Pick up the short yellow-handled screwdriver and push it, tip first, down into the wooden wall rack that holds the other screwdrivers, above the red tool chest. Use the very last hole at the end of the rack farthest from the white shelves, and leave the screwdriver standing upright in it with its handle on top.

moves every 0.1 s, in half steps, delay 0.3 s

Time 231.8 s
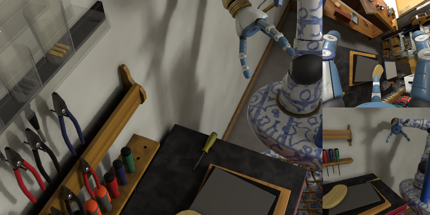C549 R555682439546538420429462441142t500418647i571541647m429541647e597670528

hold
R499506498502498506500t500506500i495497500m505497500
R497518497506494513500t500512500i490494500m510494500
R493528495510490518500t500511500i490494500m510494500
R491538495513486525500t500509499i491495499m509495499
R489542493514484530500t500506500i491495500m509495500
R489544493514484530500t500505500i490495500m510495500
R488546495516482528500t500506500i490494500m510494500
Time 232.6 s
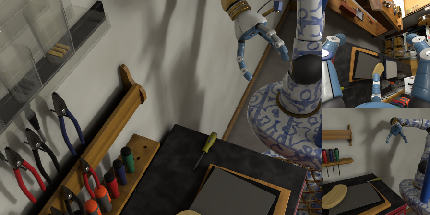C549 R553688439545550426439457434121t500431647i559534647m441534647e595668525

R488544495515482527500t500507500i490494500m510494500
R486544493515482527500t500508500i491495500m509495500
R486544496516480526500t500508500i496498500m504498500e487492475
R485544494516480526500t500508500i497498500m503498500
R485544494516478526500t500508500
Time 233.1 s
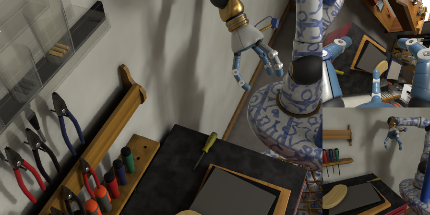C549 R550701438541570442464454419092t500441647i545526647m455526647e593665518

R485544494516478526500t500504500i488493498m512493498
R483544496515478524500t500499500i499499500m501499500
R483544496515478524500t500503500i498499500m502499500
R482544494516478523500t500502500i505503501m495503501
R481544495516476523500i503502500m497502500
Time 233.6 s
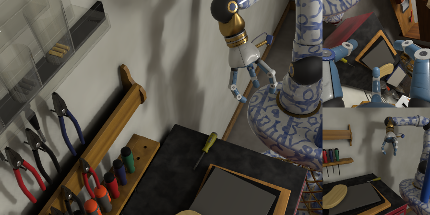C549 R545714437533586461492462408074t500450647i537521646m463521646e590663510

R481544495516476523500
R481544495516476523500
R479542497515476521500
R478542495515474521500
R478544495515474521500
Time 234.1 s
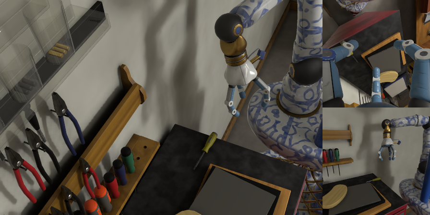C549 R540727436520596482521478405080t500452647i541524647m459524647e591661499

R479544497515474521500
R477542498515474521500
R476542499514474520500
R475542498515474518500
R476542499515472518500
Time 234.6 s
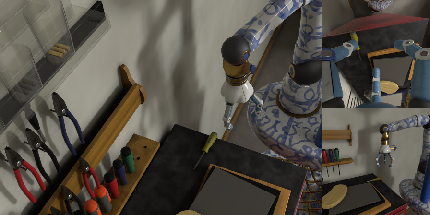C549 R533739436504600499546498411080t500452647i541524647m459524647e592660488

R477544498515472518500
R477546501516472516500
R478546502516470516500e513506453
R480546504516470513500e513508453
R479548507516470513500
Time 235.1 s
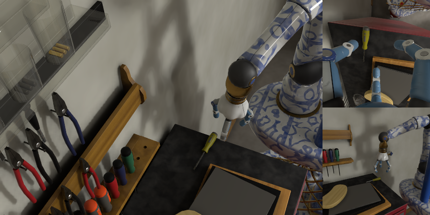C549 R526751436487598513567519428080t500452647i541524647m459524647e594661476

R481546508515474511500
R487538506512478508500
R493524504507486505500
hold
hold
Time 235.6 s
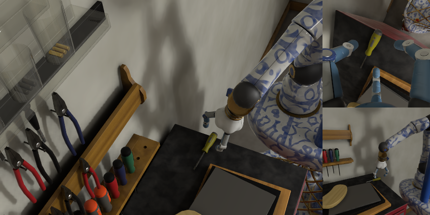C549 R520764438473594521580535451080t500452647i541524647m459524647e596664465

hold
R500500500
R500502500t500503500i497498500m503498500
R497512503t500505500i496497500m504497500
R493524504t500505500i496497500m504497500
R490530503t500505500i496498500m504498500
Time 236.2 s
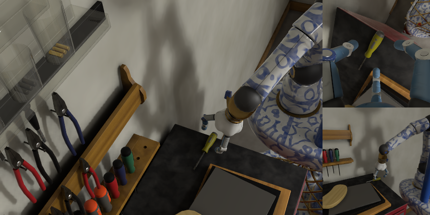C549 R520765438471593522581536454080t500452647i541524647m459524647e596664464

R490532503t500505500i496498500m504498500
R492530506t500505500i496498500m504498500
R494526505t500505500i496498500m504498500
R494520505t500506500i496498500m504498500e487504490
R495516504500498500500t500506500i496498500m504498500e489504493
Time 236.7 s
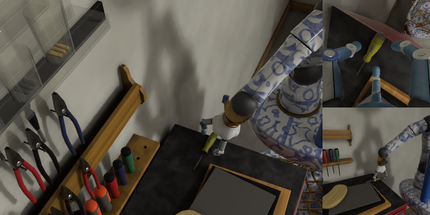C549 R518772439471593522581536454066t500460647i536520647m464520647e594666457

R498510504t500506500i496497500m504498500e495504494
R498510504t500506500i496497500m503499501e496504493
R495510504t500506500i496498500m504500501e495506491
R495510504t500506500i496499500e495506491
Rt500506500i496499501m503501502
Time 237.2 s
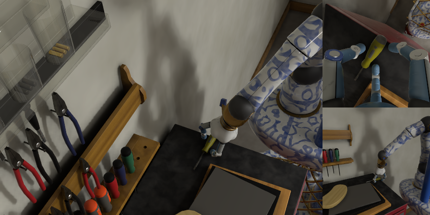C549 R517776440471593521581535454051t500469647i530517646m470515645e592667456

Rt500506500i496499501m503501502
Rt500506500i496500501m503501502
Rt500502499i498501500m500502501
Rt500505497i494498498m505500499
Rt500509495i489495496m509497497
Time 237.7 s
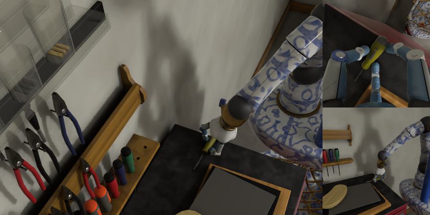C549 R517776440471593521582535454037t500477648i526513647m475512646e592667455

Rt500511496i488494496m511496497
Rt500511496i491495497m508496498
Ri494494498m504495499
Rt500510496m502495499
Ri496493498
R500502503m501494499
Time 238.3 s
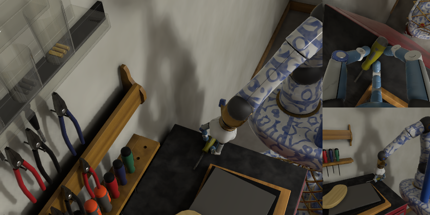C549 R516777440471593521581536454029t500478646i520513645m482512644e592667455

R501496504
R502490506
R502482506
R504476505i497492498m501493498
R505472506
R504474507
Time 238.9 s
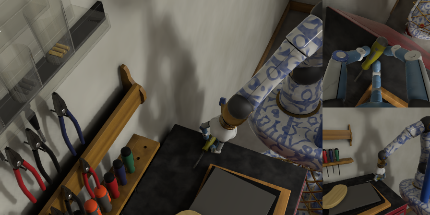C549 R517775441471593521581536454029t500478646i520513645m481511644e592666457

R501484504
Ri498492498m500493499
hold
hold
R496486495505494503500
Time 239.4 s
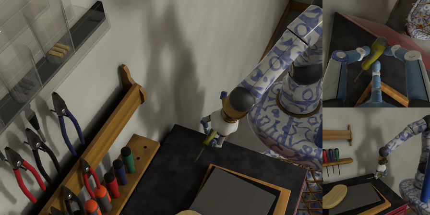C549 R517770442471593521581536454030t500477646i520512645m481511644e593664463

R492472491512486508500
R489462486516480510500
R484456484520476512500
R483454483523474512500
R484456484523474512500e516502492
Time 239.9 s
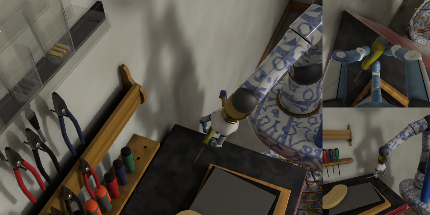C549 R516765441465590525583542465030t500477646i520512645m481511645e595664463

R483458483523474515500
R485460482523476515500
R483460483524476514500
R483460483524474514500
R485460482523474512500
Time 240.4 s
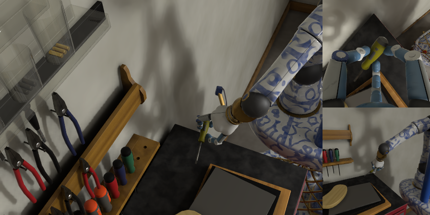C549 R510752436447578533582557496030t500477646i520512645m481511645e598664462

R485460482523476512500e500500503
R482460481523476515500e498500504
R480460483523476515500e498498504
R482460481523476515500e497498505
R482458481524476516500
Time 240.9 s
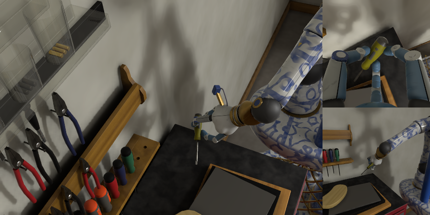C549 R505741431431563535572563529030t500477646i520512645m481511645e599664462

R482458481524478516500
R482458478523478515500
R481458480524476516500
R481456480524476516500
R481456480524478516500
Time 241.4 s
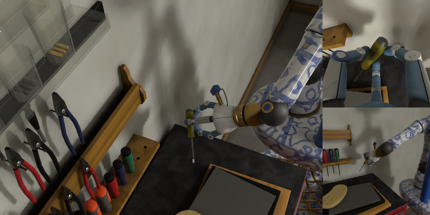C549 R499728426416545530554562557030t500477646i520512645m481511645e599664463

R478456479522478518500
R478456479522478518500
R479456481524478519500
R479456481524478519500
R478458479524478519500
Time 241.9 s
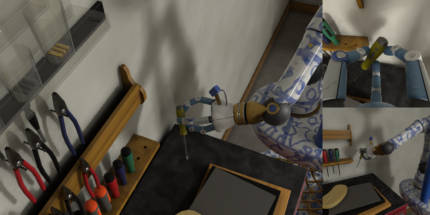C549 R493716420405526519531552579030t500477646i520512645m481511645e599664464

R478460482524480519500
R479462481524480519500
R479464481524480519500
R478468482525480518500e500500497
R476474484527482517500
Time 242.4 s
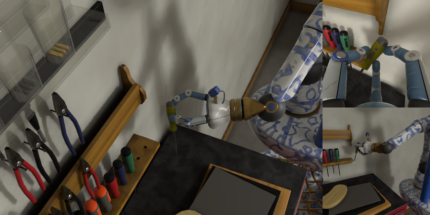C549 R487704414400506504506535593030t500477646i520512645m481511645e598663465

R479478484527482517500
R476484486527484517500i499492498m500493498
R473492489528484515500
R473500489531486513500
R474506490532488510500
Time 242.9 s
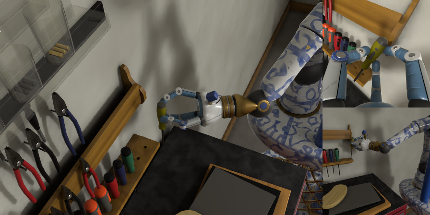C549 R480697409401492487486510599030t500477646i520512645m481511644e598664463

R476508494525492508500
R483508498515494506500
R493504501507498502500
R500502500503500500500
R502500499
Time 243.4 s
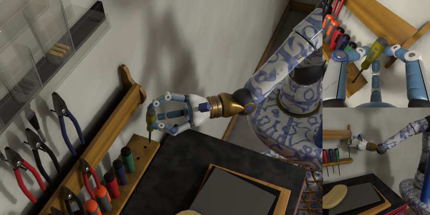C549 R474698406404488475477484596030t500477646i520512645m481510644e595666459

hold
R498500501
R494504499
R490510498499500498500
R489512499497500497500e491504492
R490512500497500497500e487502497
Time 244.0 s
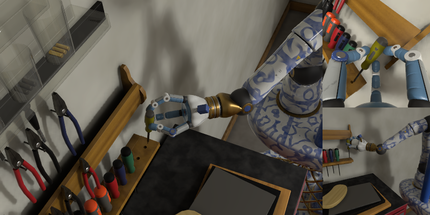C549 R473699406404489475477482596030t500477646i520512645m481510644e595666457

R493510504497500497500e490502498
R493510504496500495500e495502497
R492512506495500494500e496502498
R491512508495502494500e494502499
R492514506496502493500e494500499
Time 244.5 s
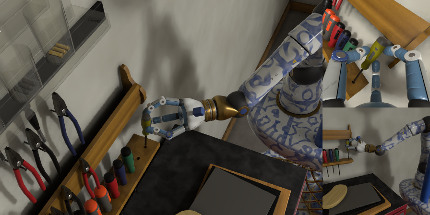C549 R471702406404491475477485596030t500477647i520512645m481510644e593667456

R492516506495500491500e496500498
R492520506492500491500e493502495
R491526508492500491500
R491532505495500491500t500512495m499494499
R494536505498500494500
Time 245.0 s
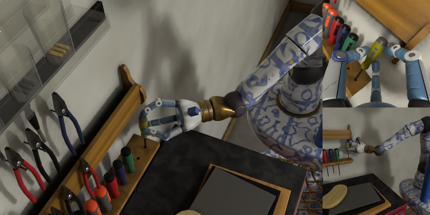C549 R468707408403496476476492597030t500477647i520512645m481510644e591667455

R497538503497500497500
R498536501497500497500
R498530501e486506493
R500522500e486504499
R501516502
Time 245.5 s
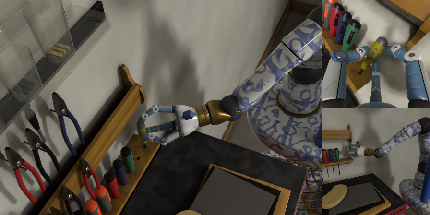C549 R467716409403501476476497597030t500477646i520512645m480510644e588669451

R501510502
R500506500
R500502500
hold
hold
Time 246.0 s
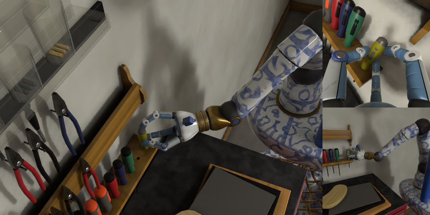C549 R467721409403501476476497597030t500477646i520512645m480510644e586670450

R500500500t500509497i498495499m500496500
Rt500503499i500498500m500499500
Rt500499500i501500500m499500500
R500498500t500499500i501500500m498500500
Rt500498500i502501500m497501500
Rt500498500i503501500m497501500
R501498502t500493499i506503500m494503500
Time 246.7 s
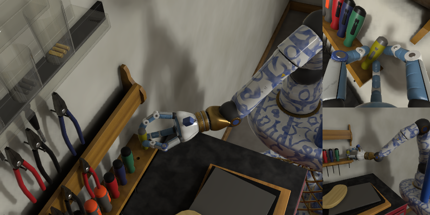C549 R467721409403501476476497597032t500475647i521513645m481511644e586670450

R507498502t500488500i511506501m488507502
R517496504t500484500i515509501m484509502
R528496508t500487500m486508502
R543492511i507504501m492505501
R558488514i503501500m497502500
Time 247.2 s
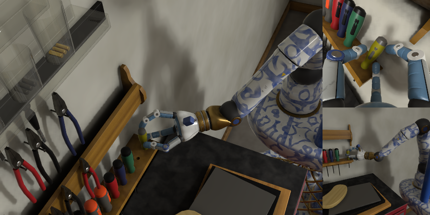C549 R468721409403501476476497597051t500465647i529517646m472516645e587669452

R569484518
R573482520
R571482519
R564482517
R550484513
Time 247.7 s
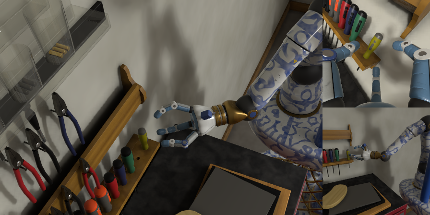C549 R483718413403501476476498597073t500455647i539522646m461522647e593663467

R536488509
R519494505
hold
hold
hold
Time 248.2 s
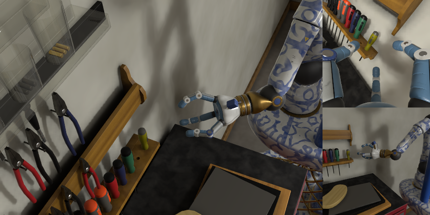C549 R497714416403501476476498597074t500455647i539522646m461522646e594660481

hold
hold
hold
hold
hold
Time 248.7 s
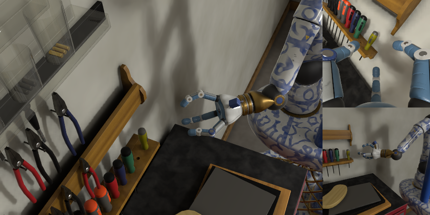C549 R497714416403501476476497597074t500455647i539522646m461522646e594660481

hold
hold
hold
hold
hold
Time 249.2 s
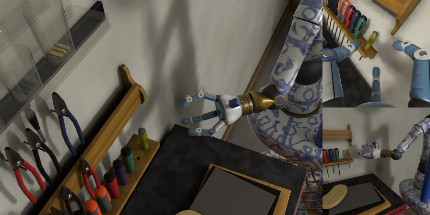C549 R497714416403501476476498597074t500455647i539522646m461522646e594660481

done
